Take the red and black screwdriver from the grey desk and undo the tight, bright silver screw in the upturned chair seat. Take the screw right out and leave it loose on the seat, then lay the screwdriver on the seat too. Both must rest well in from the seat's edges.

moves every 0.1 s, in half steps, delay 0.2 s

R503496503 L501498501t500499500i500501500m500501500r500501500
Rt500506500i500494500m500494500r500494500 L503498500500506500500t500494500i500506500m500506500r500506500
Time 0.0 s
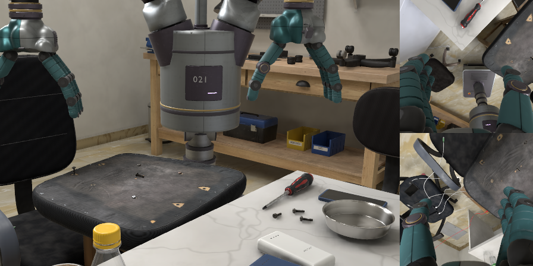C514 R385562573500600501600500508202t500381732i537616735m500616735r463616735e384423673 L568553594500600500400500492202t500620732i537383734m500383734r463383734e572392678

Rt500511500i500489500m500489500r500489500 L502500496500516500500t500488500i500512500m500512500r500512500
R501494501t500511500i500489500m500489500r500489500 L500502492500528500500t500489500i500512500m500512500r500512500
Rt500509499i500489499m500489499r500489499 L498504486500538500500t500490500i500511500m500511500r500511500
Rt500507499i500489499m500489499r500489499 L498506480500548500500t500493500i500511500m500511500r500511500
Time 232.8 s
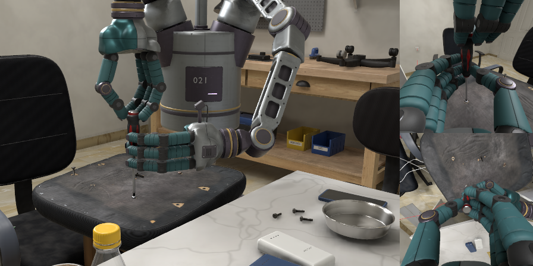C514 R453561561500600500586500551014t500480730i537504731m500522734r463521735e414426654 L459586557403500475475500597015t500524729i537477734m500481735r463489736e573509654

Rr500482493
R501502501t500516493i500500501m500488496r500484494 L503518506
R500506500t500513495i500503502m500490497r500485495
R500510500t500514494i500503501m500489496
R500514500t500517493i500500499m500488496r500483494
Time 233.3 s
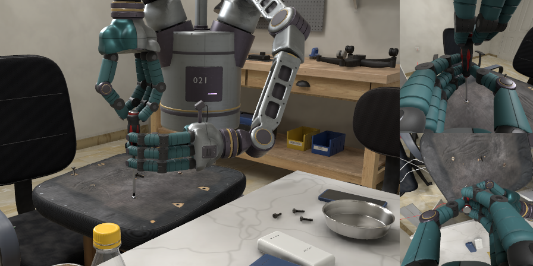C514 R454561561500600500586500551012t500481730i537499730m500521734r463521735e414426654 L459586557403500475475500597015t500524729i537477734m500481735r463489736e573510654

R501516501t500519491i500498498m500486494r500482493
R500520503t500520491i500497499r500481493
Rt500522490m500487495r500483494
hold
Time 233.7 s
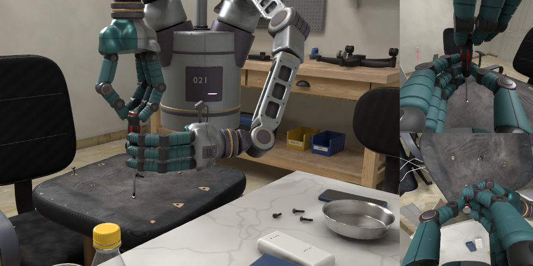C514 R454561561500600499586500551011t500482730i537500729m500521734r463521735e414426654 L459586557403500475475500597015t500524729i537476734m500481735r463489736e572510654

hold
R497518503503490500500 L501522507500494497500
R496518501501480501500 L501526510500486497500
R496518501501476501500 L501526510500484497500
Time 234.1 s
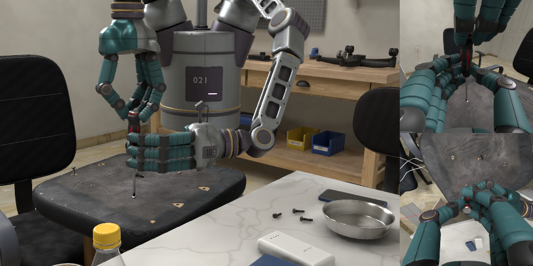C514 R454561561501600499586500551011t500482729i537498729m500521734r463521735e413426655 L459586557403499474474500597015t500524729i537476734m500481735r463489736e573510654

R496518501503478503500 L501526510502486496500
R496518501503486503500 L501526510502492496500
L502526509
hold
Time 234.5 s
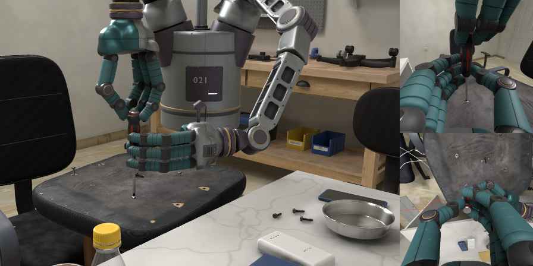C514 R453561560501600499577500564011t500483729i537498729m500521734r463521735e412428654 L459586557407499463463500593015t500524729i537476734m500481735r463490736e581508656

hold
R497520503503488503500 L501528510502494496500
R496522504503478503500 L499530511502488496500
R496522504503476503500 L499532511502486496500
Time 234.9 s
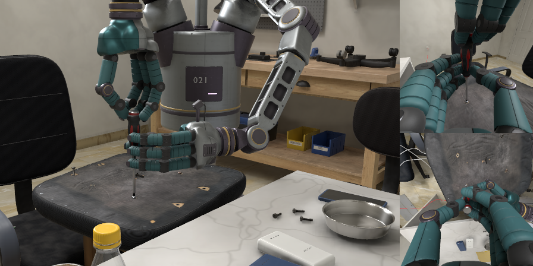C514 R453561560501600499577500564011t500483729i537498729m500521734r463521735e412428654 L459586557407499463463500593015t500524729i537476734m500481735r463490736e582509656

R496522501501476501500 L502532511502488496500
R499522501503482503500 L501530510502492496500
hold
L502530509
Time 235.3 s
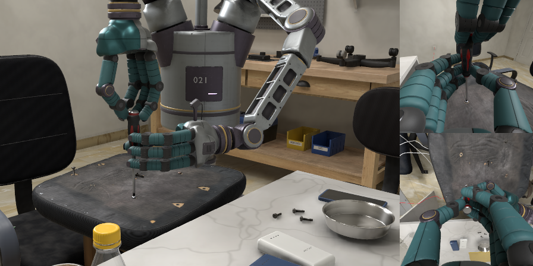C514 R452562560502600499567499574010t500483729i537498729m500522734r463521735e411429654 L458586557411499453453501589015t500524729i537476734m500481735r463490736e588510658

hold
R496522504501492504500
R496526504501484504500 L501532510502494496500
R494528503503476503500 L499534511502488496500
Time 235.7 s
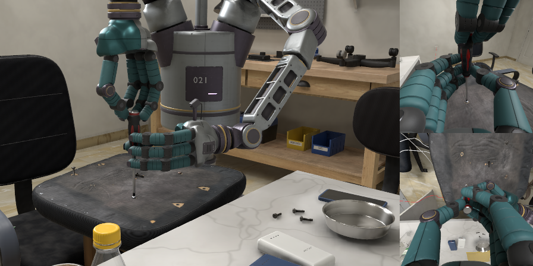C514 R452561560502600499567500574010t500483729i537498729m500522734r463521735e411429654 L458586557411499454454500589015t500524729i537476734m500481735r463490736e588511658

R494530503503472503500 L501534513503486495500
R496528501501472504500 L499534511504488496500
hold
R497528503503486506500 L502532511502498496500
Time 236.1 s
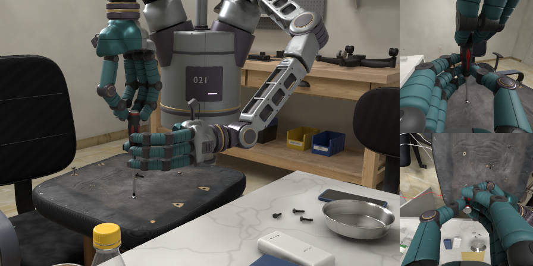C514 R452562559502600499557500582010t500484729i537498729m500522734r463521735e410430654 L458587557416499445445500584014t500524729i537477734m500481735r463490735e592515662

hold
hold
R497532503503482506500 L502532511502496496500
R496536501503474506500e504536486 L501534513502490496500
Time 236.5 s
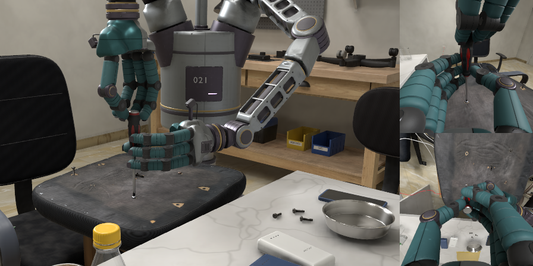C514 R452562559502600499556499583010t500484729i537498729m500522734r463522735e410430654 L458587557417498444444501583014t500523729i537477734m500481735r463491735e592516662

R496536501503472506500 L501536513504488496500
R494536503503472506500 L501534513504490496500
R494536503501476507500
R496536504 L502532514503498495500
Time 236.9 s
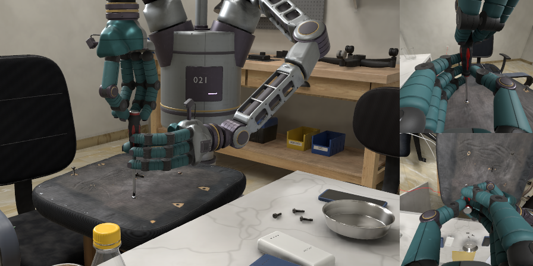C514 R452562559503600499548499588010t500484728i537498729m500522734r463522734e408433654 L458588557421498438438500579014t500523729i537478734m500481735r463491735e595522666

hold
hold
R494544505503494506500 L502522511504508496500
R495550507503502506500 L504514510503512495500
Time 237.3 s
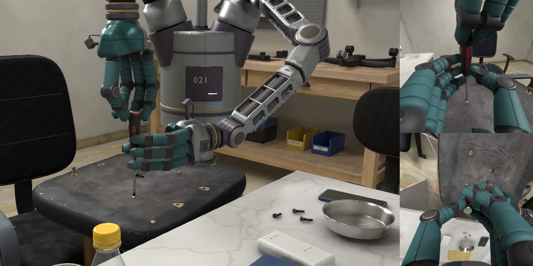C514 R452562559503600499545500589009t500485728i537498729m500523734r463523734e408433654 L458588557423498436436500577014t500523729i537477734m500481735r463491735e596523667

L504510510
R493548507502498509500 L502510511503504497500
hold
L501510510502500496500
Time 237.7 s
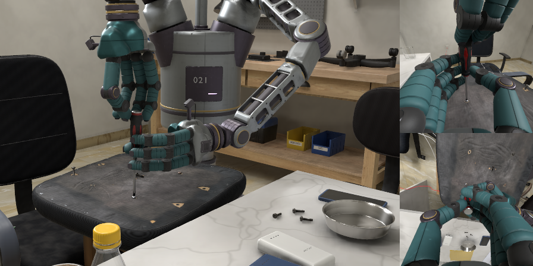C514 R453562559504600499548499588007t500488726i537498729m500523734r463525735e408432654 L458588558419499441441500581013t500522729i537477734m500481735r463491735e594519664

hold
R491548505
R491544505
R491530508502506509500 L500512506502506496500
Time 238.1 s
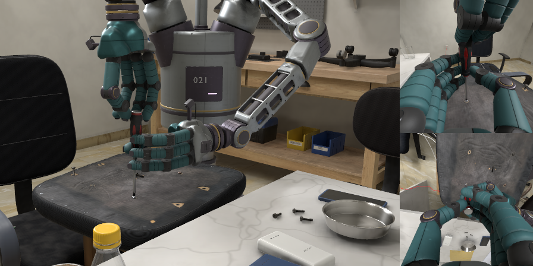C514 R453562559504600499548499588007t500488726i537498729m500523734r463525735e408432654 L458588558419499441441500581013t500522729i537477734m500481735r463491735e594519664

R491516511502516509500 L499512501502514496500
R494514511501520507500 L500510500503516497500
R497514511503518506500 L503510500503514497500
R498514510503510506500 L503510503502510496500
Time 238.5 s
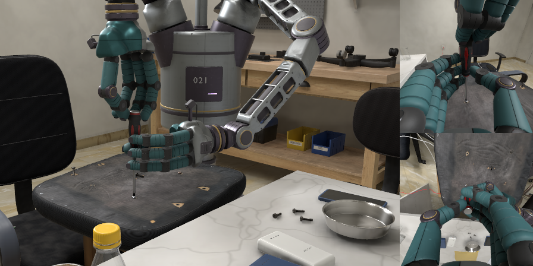C514 R452562560503600498557500582007t500487727i537498729m500522734r463525735e408430655 L457588557415499448448500585013t500522729i537477734m500481735r463491735e591515661

hold
hold
L503510503
R500514506t500512495m500490497r500485496
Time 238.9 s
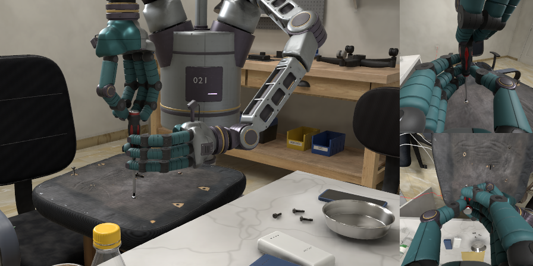C514 R452562560502600498561500579007t500486727i537498729m500521734r463524735e409429655 L457588558412499452452501588013t500522729i537478734m500481735r463491735e588512659

R500506506t500504498m500497499r500495499 L504508502
R501500504t500499500i500501500m500501500r500501500
R501500501t500499500i500502500m500501500r500501500 L504506502
R503500503503502503500t500499500i500503500m500502500r500502500
R510498505501514501500t500498500i500503501m500503500r500502500
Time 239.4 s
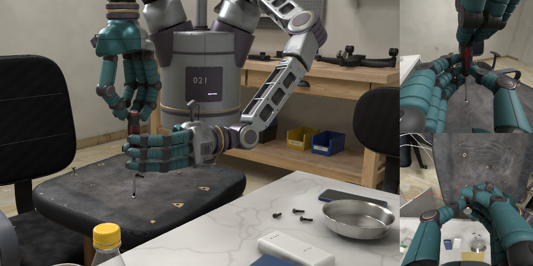C514 R451562560501600499561500579010t500485728i537498729m500522734r463526735e409429655 L457588557412500452452501588013t500522729i537478734m500481735r463491735e589512659

R514496506501528501500t500493501i500509502m500506500r500504500
R514496506501536501500t500484503i500522504m500509500r500508499
R511496506500536500500t500480503i500523503m500506500r500505499
R507496505500536500500t500482503i500521503m500502500r500501499
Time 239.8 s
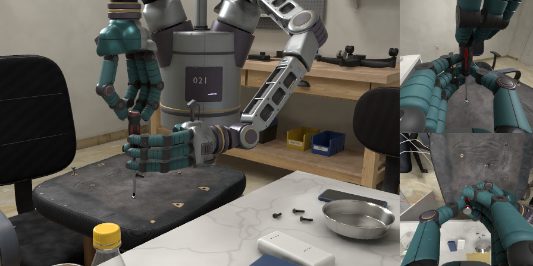C514 R453561561501600500572500569018t500480728i537504730m500527734r463530736e412427655 L458588557412500452452501588013t500522729i537478734m500481735r463491735e589512659

R503496506500534500500t500494502i500512502r500497500
R504496504500520500500t500501501
Ri500503501
hold
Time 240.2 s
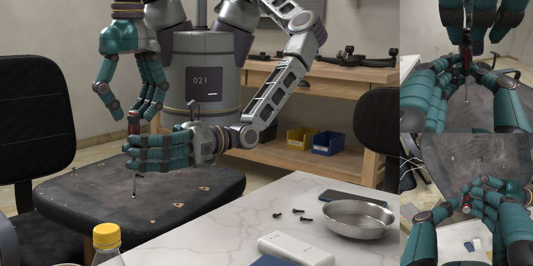C514 R454561562501600500588500548039t500463732i537528734m500531734r463532735e414425655 L457588557412500452452501588013t500522729i537478734m500481735r463491735e589512659

hold
R503500500t500503500i500498500m500498500r500497500
R503500497i500499500m500499500r500498500
Rt500507498i500496499m500497499r500496499
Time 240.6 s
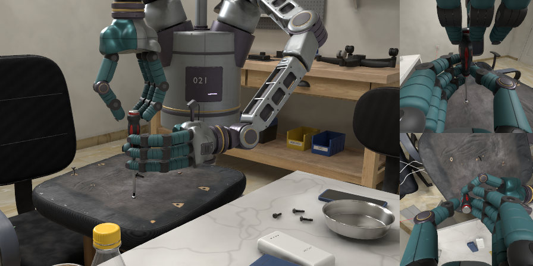C514 R454561562501600500588500548036t500467732i537530734m500530734r463530735e414425655 L457588557412500452452501588013t500522729i537478734m500481735r463491735e589512659

Rt500501500i500499500m500499500r500499500
Rt500505498i500497499m500497499r500497499
Rt500498501i500501501m500500501r500500501
Rr500501500
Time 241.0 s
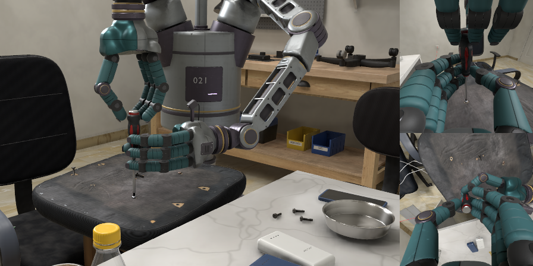C514 R454562561501600500588500548028t500472731i537527734m500528734r463527734e414426654 L457588557412500452452501588013t500522729i537478734m500481735r463491735e589512659

Rt500498501
Rt500501501i500497500m500497500r500497500
Rt500504500i500494500m500494500r500495500
Rt500505500
Rt500505500i500494500m500495500r500495500
Rt500501500i500494500m500499500r500495500
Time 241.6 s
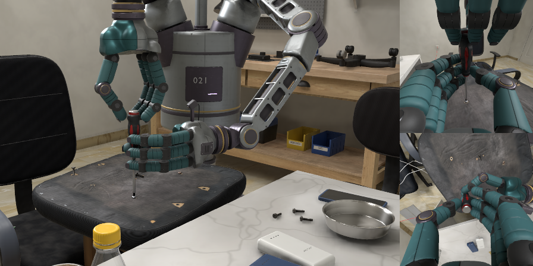C514 R454562561501600500588500548023t500473732i537523735m500524735r463524735e414426654 L457588557412500452452501588013t500522729i537478734m500481735r463491735e589512659

Rt500499500i500494500r500495500
Ri500494500m500500499r500495500
Ri500494500r500499500
Ri500494500
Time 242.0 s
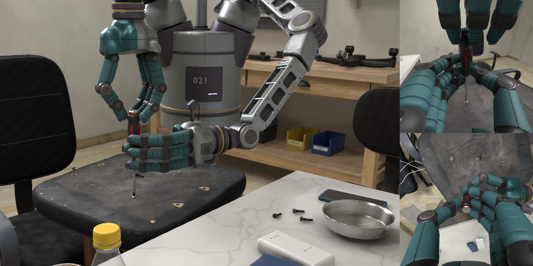C514 R454562561501600500588500548023t500473732i537517735m500524735r463519735e414426654 L457588557412500452452501588013t500522729i537478734m500481735r463491735e589512659

Ri500494500
Rt500505499i500498499m500498500r500496499
Rt500509497i500498498m500495499r500494498 L504508504501498499500
Rt500509497r500493498
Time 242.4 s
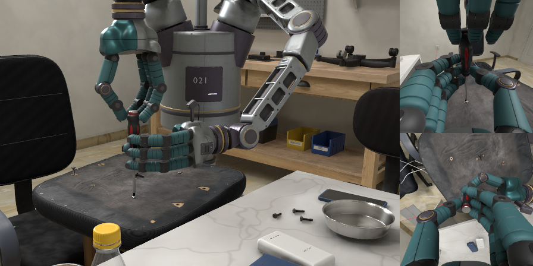C514 R454562561501600500588500548023t500473732i537510735m500524735r463519735e414426654 L457588557412500452452501588013t500522729i537478734m500481735r463491735e589512659

Rt500509497i500498499m500494498r500493498
Rt500509497r500492498
Rt500510496i500498499m500493498r500492497
Rt500511496i500498499m500492498r500491497
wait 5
Rt500518493i500496499m500489496r500488496
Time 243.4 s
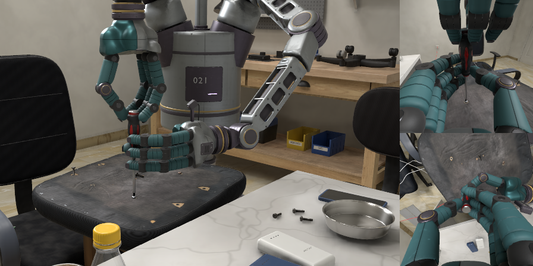C514 R454562561501600500588499548020t500475732i537507732m500523735r463518735e414426654 L457588557412500452452501588013t500522729i537478734m500481735r463491735e589512659

Rt500526489i500492497m500485494r500484494
hold
Rt500526489i500494497m500483494r500483493
R503498503r500482493
R501500501
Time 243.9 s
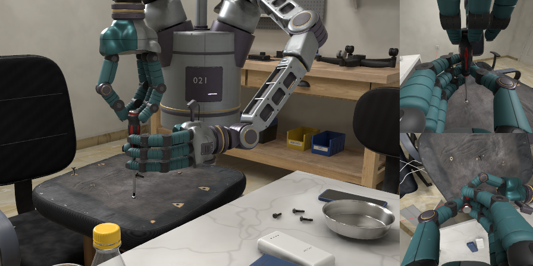C514 R454562561501600500588499548018t500477731i537499729m500523735r463518735e414426654 L457588557412500452452501588013t500522729i537478734m500481735r463491735e589512659

R501504501
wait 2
R500506503 L503504503t500484494i500511497m500513495r500511495
R500508503 L503500503t500495498i500504499m500504498r500504498
Lt500501500i500499500m500499500r500499500
L503498503501500499500t500502500m500499500
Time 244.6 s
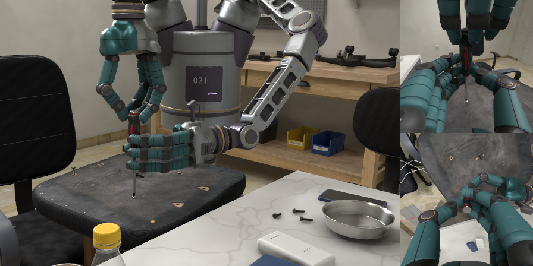C514 R454562561501600499588499548018t500477731i537498729m500523735r463518735e414426654 L457588557412500452452500588013t500522729i537477734m500480735r463491735e589512659

L506496500501508499500t500502500i500499499m500499499r500499499
L509494498501518499500t500502500i500498499m500499499r500499499
L510492496499522499500t500506501i500495500m500494500r500494499
L509490498499522499500t500510502i500494501m500491500r500488499
